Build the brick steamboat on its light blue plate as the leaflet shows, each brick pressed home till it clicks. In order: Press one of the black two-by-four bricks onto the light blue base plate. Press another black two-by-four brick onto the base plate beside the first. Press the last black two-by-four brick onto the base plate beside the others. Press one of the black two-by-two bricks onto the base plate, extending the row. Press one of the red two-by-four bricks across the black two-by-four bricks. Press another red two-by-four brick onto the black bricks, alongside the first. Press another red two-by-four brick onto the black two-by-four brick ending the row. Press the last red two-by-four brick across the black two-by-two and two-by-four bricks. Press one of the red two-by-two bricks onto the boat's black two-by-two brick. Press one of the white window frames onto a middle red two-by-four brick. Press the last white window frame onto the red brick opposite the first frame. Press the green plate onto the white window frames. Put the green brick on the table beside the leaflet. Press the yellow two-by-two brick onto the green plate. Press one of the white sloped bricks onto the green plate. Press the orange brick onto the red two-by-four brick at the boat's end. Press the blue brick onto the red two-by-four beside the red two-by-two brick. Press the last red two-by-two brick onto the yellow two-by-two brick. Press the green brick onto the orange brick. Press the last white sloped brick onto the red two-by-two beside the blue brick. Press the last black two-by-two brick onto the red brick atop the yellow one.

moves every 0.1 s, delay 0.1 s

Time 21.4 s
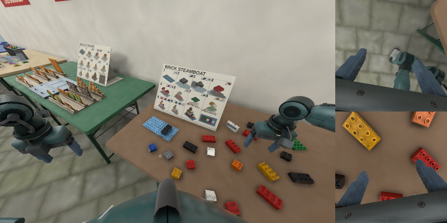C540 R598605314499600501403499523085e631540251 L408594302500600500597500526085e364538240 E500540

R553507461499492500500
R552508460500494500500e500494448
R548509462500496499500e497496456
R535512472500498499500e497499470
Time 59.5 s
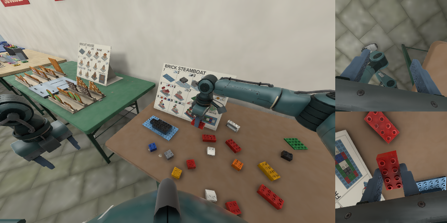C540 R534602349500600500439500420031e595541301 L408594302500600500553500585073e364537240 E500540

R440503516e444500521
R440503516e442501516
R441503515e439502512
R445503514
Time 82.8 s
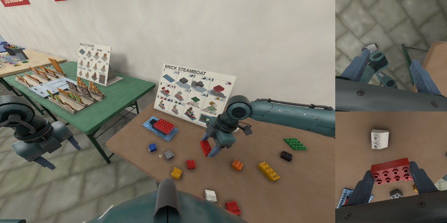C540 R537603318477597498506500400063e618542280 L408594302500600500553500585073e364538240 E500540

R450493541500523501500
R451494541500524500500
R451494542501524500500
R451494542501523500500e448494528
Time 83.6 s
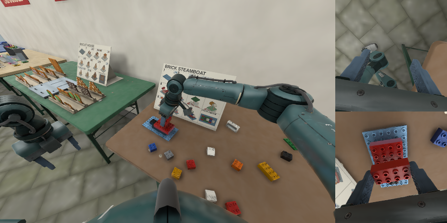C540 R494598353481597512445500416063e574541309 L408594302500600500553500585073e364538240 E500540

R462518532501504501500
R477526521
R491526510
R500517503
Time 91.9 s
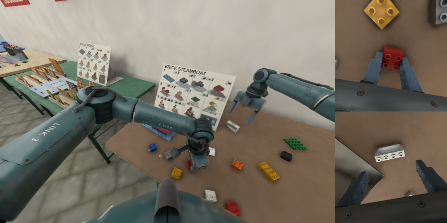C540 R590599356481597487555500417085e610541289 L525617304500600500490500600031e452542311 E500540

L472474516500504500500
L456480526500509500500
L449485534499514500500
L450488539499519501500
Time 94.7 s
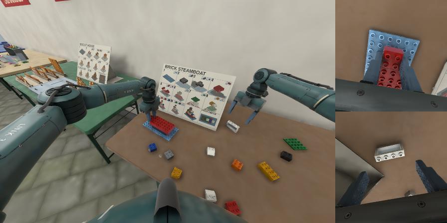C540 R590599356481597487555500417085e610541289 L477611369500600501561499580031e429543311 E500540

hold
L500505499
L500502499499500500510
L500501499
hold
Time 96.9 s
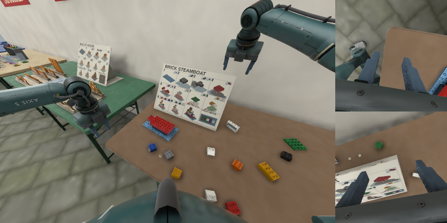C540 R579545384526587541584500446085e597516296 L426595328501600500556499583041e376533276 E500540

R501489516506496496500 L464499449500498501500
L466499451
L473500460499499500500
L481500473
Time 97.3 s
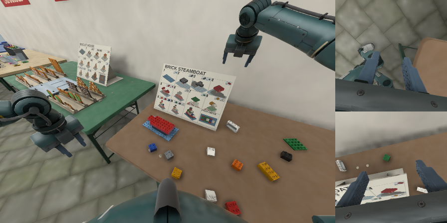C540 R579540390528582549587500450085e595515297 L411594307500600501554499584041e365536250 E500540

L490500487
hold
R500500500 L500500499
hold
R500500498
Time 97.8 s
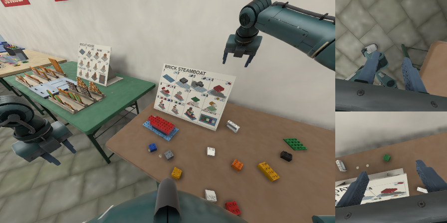C540 R579541390528582549587500450085e595515297 L408594302500600500553499585041e363538240 E500540

R504503491499501501500
R509508481496503503500
R513519469487508509500e515503490
R514527460479513514500
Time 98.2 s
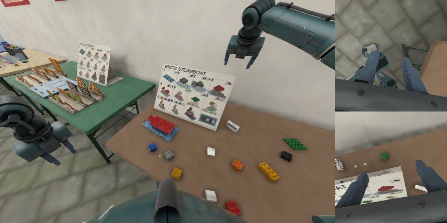C540 R581542386528584546586500448085e598516295 L408594302500600500553500585041e364538240 E500540

R515529456476516518500
R514531455476517521500
R512534458476517523500
R509538465478516523500
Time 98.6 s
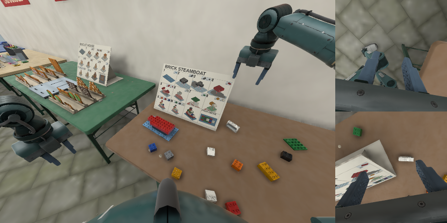C540 R587554367511599512572501430085e604521292 L408594302500600500553500585041e364538240 E500540

R505546476484513519500
R502554487489510514500e510525494
R500559495494505507500
R500560499498502502500
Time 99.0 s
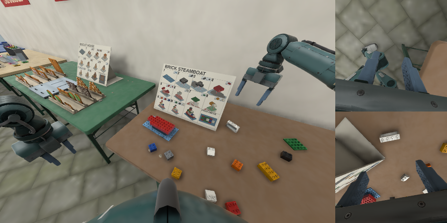C540 R589574356482598488556500417085e610531289 L408594302500600500553500585041e363538240 E500540

R500559500
R501554500
R500543501
R499530501e498509500
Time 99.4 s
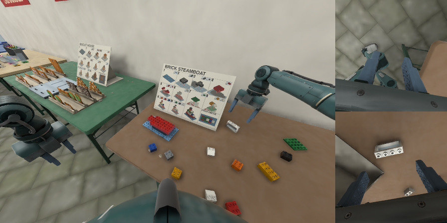C540 R590599356480597487555500416085e611542288 L408594302500600500553500585041e363538240 E500540

R500515500
hold
hold
hold
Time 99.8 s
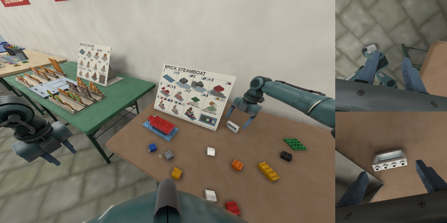C540 R590607356480597487555500417085e610545289 L408594302500600500553500585041e364538240 E500540

hold
hold
R500508501
R501516501
R501518501500501500500
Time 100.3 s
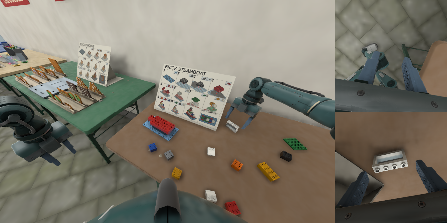C540 R590609356480597487555500417085e610545289 L408594302500600500553500585041e364538240 E500540

R501515501
R500509500
hold
R500500500
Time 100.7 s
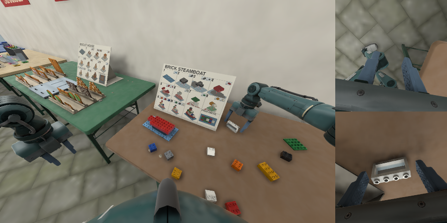C540 R590615356480597487554500416085e609548289 L408594302500600500553500585041e364538240 E500540

R500500500500500500468
hold
hold
hold
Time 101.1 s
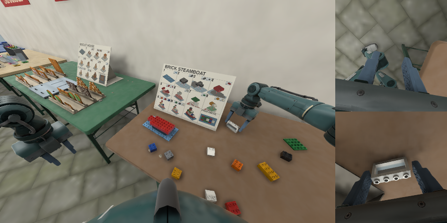C540 R590615356480597487554500416068e609548289 L408594302500600500553500585041e364538240 E500540

hold
hold
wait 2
R495490493
R488482485
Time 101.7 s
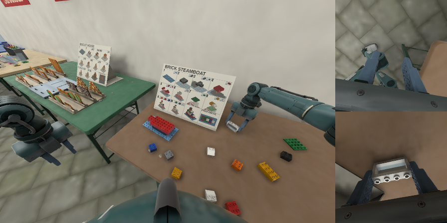C540 R590614356480597487554500416063e609548289 L408594302500600500553500585041e364538240 E500540

R474481473500498500500 L500500500
R460485465500496500500e516492483
R449487467500494500500e508491492
R442488476499493500500
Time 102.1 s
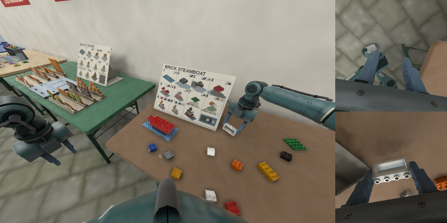C540 R576607344481597487558500418063e616545283 L408595302500600500553500585041e363538240 E500540

R438489489499493500500
R435490501499492501500
R436491511500492501500
R437492518500492500500e455496536
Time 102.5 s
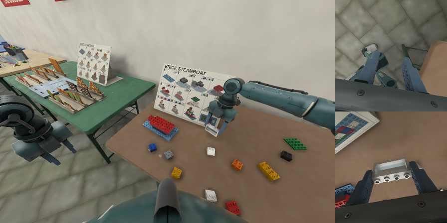C540 R550602341482597484567500425063e609543290 L408594302500600500553500585041e364538240 E500540

R437493522500492500500
R438493524500493500500
R439493524501493501500
R439494523501493501500
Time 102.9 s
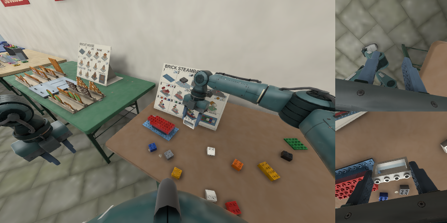C540 R523598350484597482575499433063e587542305 L408594302500600500553500585041e364538240 E500540

R441494523501494501500e430495516
R443495522501496500500e426493509
R459504516501498500500
R477512509
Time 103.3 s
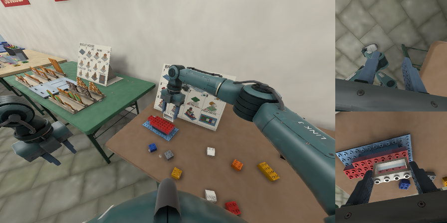C540 R498597359486597481580500439063e557541312 L408594302500600500553500585041e364537240 E500540

R492510506
R498504502
hold
hold
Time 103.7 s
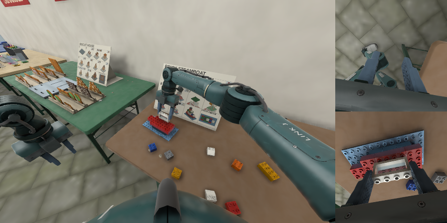C540 R494600361485597481580500440063e547542311 L408594302500600500553500585041e364538240 E500540

hold
hold
R501503501
R502505502
R502506502
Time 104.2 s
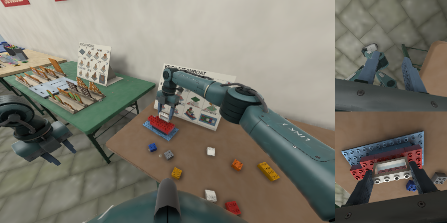C540 R495601361485597481580500440063e547543311 L408594302500600500553500585041e364538240 E500540

R501506501
R500509500
R500513500
R500514500
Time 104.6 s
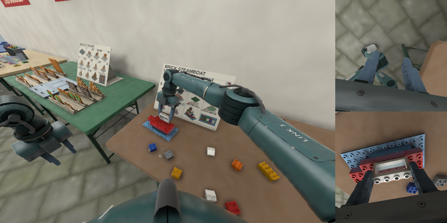C540 R495602362485597481580501440063e547544311 L408594302500600500553499585041e364538241 E500540

hold
hold
R499506500
R499499500
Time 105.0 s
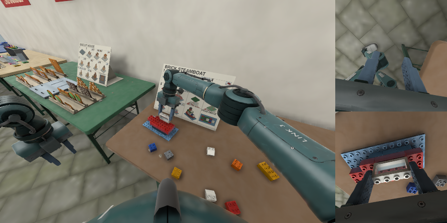C540 R495602362485597481580501440063e546544311 L408594302500600500553499585041e363538241 E500540

R499497500
hold
hold
hold
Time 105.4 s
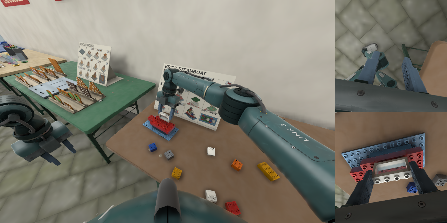C540 R495601362485597482580500440063e547544311 L408594302500600500553500585041e364538240 E500540

R500501499
R500501499501499500500
R500502499
R500503500
R500508500
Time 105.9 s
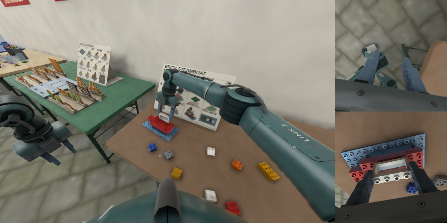C540 R495602361486597482580501440063e548544311 L408594302500600500553500585041e364538240 E500540

R500511500
R500511500
hold
hold
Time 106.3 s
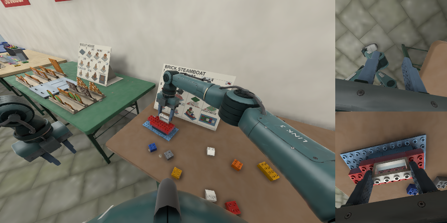C540 R495603362485597482580501440063e547545311 L408594302500600500553499585041e363538241 E500540

R500504500
R500500500500500500510
R500499500500500500509
hold
hold
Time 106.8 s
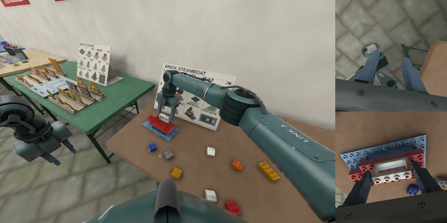C540 R495603362485597482580501440072e548544311 L408594302500600500553500585041e364538240 E500540

hold
hold
R500487499
R504475498e508484503
R520474493
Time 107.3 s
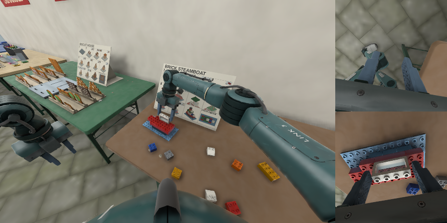C540 R495601361486597482580501440072e548544311 L408594302500600500553500585041e364538240 E500540

R538483487
R550498484
R554512481
R554519480e557508486
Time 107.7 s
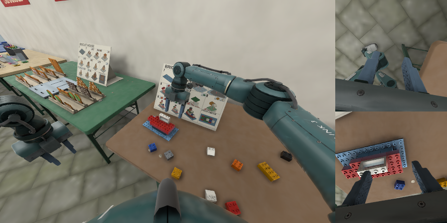C540 R508594357485597483580502440072e567540311 L408594302500600500553500585041e363538240 E500540

R550519483e548507484
R536520488e532509487
R519520493e515510493
R507513497e506503497
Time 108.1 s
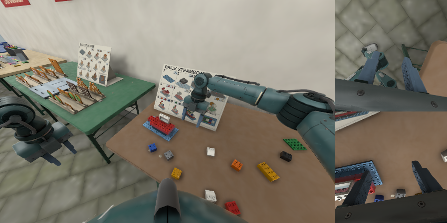C540 R528603350485597483580502440072e588544304 L408595302500600500553500585041e363538240 E500540

Re501500500
hold
hold
hold
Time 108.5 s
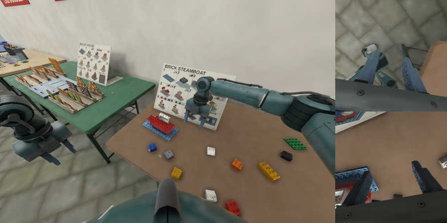C540 R530605349485597482580501440072e589544303 L408594302500600500553500585041e364538240 E500540

hold
B500501499
B499503495
B498505490
B497508485
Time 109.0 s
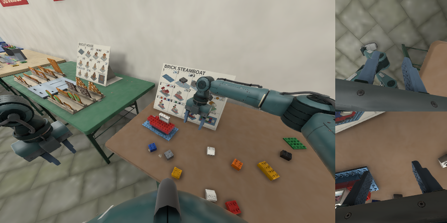C540 R530605349485597482580501440072e589544304 L408594302500600500553500585041e364538240 E500540

B496511480
R500500500 B496514475
B495517470
B494519465
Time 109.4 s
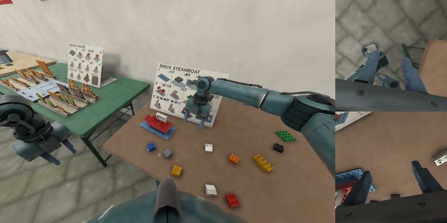C540 R530605349485597482580501440072e589544305 L408594302500600500553500585041e364538239 E500540

B493522460
B493524456
B493527452
B492529448
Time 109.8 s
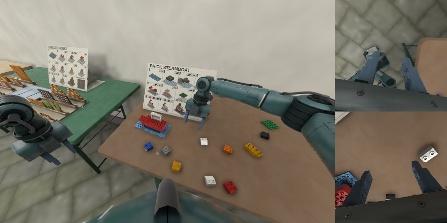C540 R530605349485597482580501440072e589544306 L408594302500600500553500585041e365538238 E500540

B491531444
B491532441
B491534438
B490536436
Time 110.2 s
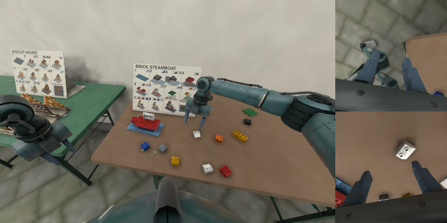C540 R530605349485597482580501440072e589544306 L408594302500600500553500585041e365538238 E500540

B490537433
B490538431
B489539430
B489540427
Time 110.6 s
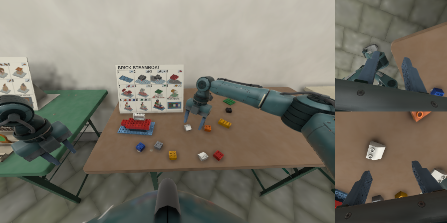C540 R530605349485597482580501440072e589544307 L408594302500600500553500585041e365538237 E500540

B489540426
B489541427
B489542426
B489541426
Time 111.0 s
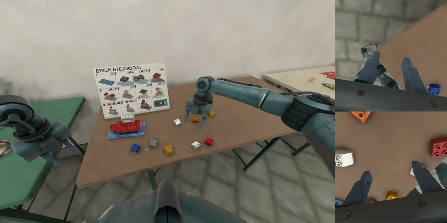C540 R530605349485597482580501440072e589544307 L408594302500600500553500585041e365538237 E500540

B490540426
B490540427
B489540429
B489539430
